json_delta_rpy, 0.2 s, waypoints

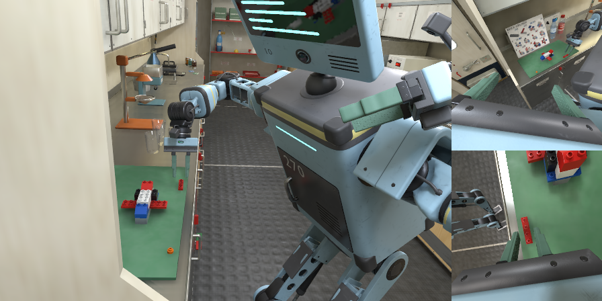R 356 -332 51, 11 36 -93, 95 -30 0, 30. L 252 262 417, 64 -59 -50, -77 -53 -36, 110. Base. Camera 619 610 551, -38 -84 -39, -92 39 5

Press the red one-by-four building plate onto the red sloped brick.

{"right": {"position": {"x": 1.5, "y": 7.2, "z": -14.1}, "rotation": {"roll": -0.3, "pitch": -0.2, "yaw": 0.0}}, "left": {"position": {"x": 0.2, "y": 0.1, "z": -0.1}}}
